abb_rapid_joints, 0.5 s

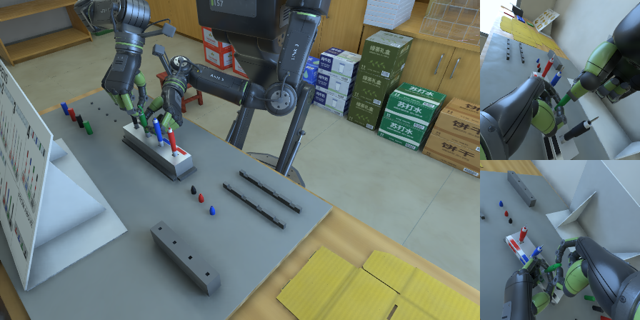R joints 73 22 -73 101 47 -86 63, 509 -6 948, -7 4 -100, 98 19 -6, 0, tips 17 34 107, 26 54 108, 6 45 63, -10 43 56, -22 42 51. L joints 28 3 -64 99 -46 -97 150, 511 -3 897, 88 -27 -39, -30 -96 0, 0, tips 17 -36 106, 18 -57 108, 6 -45 63, -10 -43 56, -22 -42 51. Torso joints 411. Base. Camera 917 565 1361, -62 -42 -66, -54 84 -3
T_ROB_R: MoveAbsJ [73.2,21.9,-73.1,101.4,47.3,-85.5,63.3], vmax, fine, tool0;
T_ROB_R: g_MoveTo 0.1;
T_ROB_R: Set_thumb [16.7,34.5,106.7];
T_ROB_R: Set_index [25.7,54.0,107.9];
T_ROB_R: Set_middle [6.5,45.0,62.5];
T_ROB_R: Set_ring [-9.9,42.9,56.0];
T_ROB_R: Set_little [-21.7,41.9,51.2];
T_ROB_L: MoveAbsJ [27.6,2.8,-64.5,98.7,-46.0,-97.1,150.1], vmax, fine, tool0;
T_ROB_L: g_MoveTo 0.0;
T_ROB_L: Set_thumb [17.4,-35.8,105.6];
T_ROB_L: Set_index [18.4,-56.7,108.3];
T_ROB_L: Set_middle [6.2,-44.7,63.1];
T_ROB_L: Set_ring [-10.4,-43.0,55.7];
T_ROB_L: Set_little [-22.0,-41.9,51.3];
Set_torso [411.4];
Set_base [0.0,0.0,0.0];

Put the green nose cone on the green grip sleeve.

T_ROB_R: MoveAbsJ [74.2,16.4,-74.8,99.6,42.5,-98.4,82.7], vmax, fine, tool0;
T_ROB_R: g_MoveTo 5.5;
T_ROB_R: Set_thumb [16.3,29.6,107.6];
T_ROB_R: Set_index [27.4,58.3,108.3];
T_ROB_R: Set_middle [6.5,45.1,62.4];
T_ROB_R: Set_ring [-10.0,43.1,55.7];
T_ROB_R: Set_little [-21.9,41.8,51.5];
T_ROB_L: MoveAbsJ [27.6,2.7,-64.6,98.6,-46.1,-97.2,150.1], vmax, fine, tool0;
T_ROB_L: g_MoveTo 0.1;
T_ROB_L: Set_thumb [18.7,-46.4,100.3];
T_ROB_L: Set_index [21.4,-44.4,100.3];
T_ROB_L: Set_middle [6.2,-43.9,63.7];
T_ROB_L: Set_ring [-10.6,-43.3,55.5];
T_ROB_L: Set_little [-21.6,-41.8,51.2];
Set_base [0.0,-0.2,0.0];
